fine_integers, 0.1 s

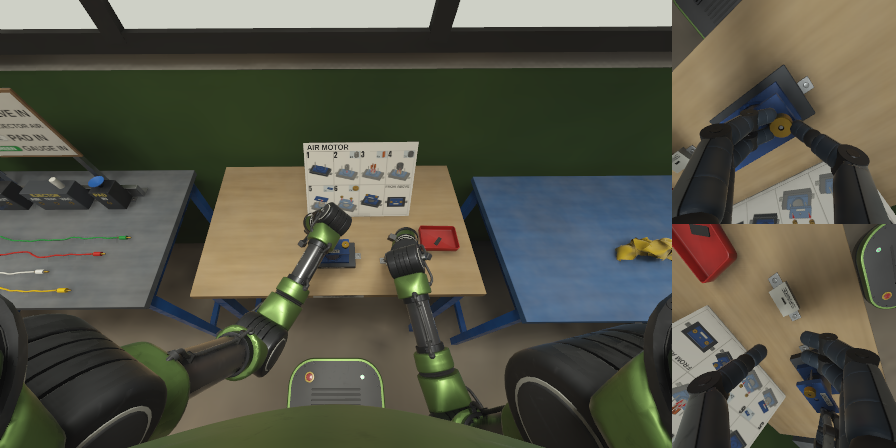R 488 -189 153, 31 3 -95, -87 42 -27, 36, tips 0 -27 145, 12 26 146, -12 26 146. L 533 60 102, 0 1 -100, 64 77 0, 15, tips 0 15 143, 12 -16 146, -12 -17 145. Base. Head 0 58. Camera 103 -1 927, 53 0 -85, 0 -100 0
48785,-18924,15285,-15439,23981,-2166,3635,0,-2742,14502,1152,2613,14647,-1151,2592,14634,53313,6031,10184,-10711,-29464,-54,1481,0,1525,14350,1151,-1648,14584,-1151,-1683,14537,0,0,0,-6,10135

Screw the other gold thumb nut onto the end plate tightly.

48763,-18948,15294,-15436,23979,-2174,3610,0,-2765,14541,1151,2558,14640,-1151,2553,14625,53330,5990,10321,-14985,-27627,-97,16,0,-1055,12968,1152,633,13591,-1152,476,13562,7,10,0,-16,10135
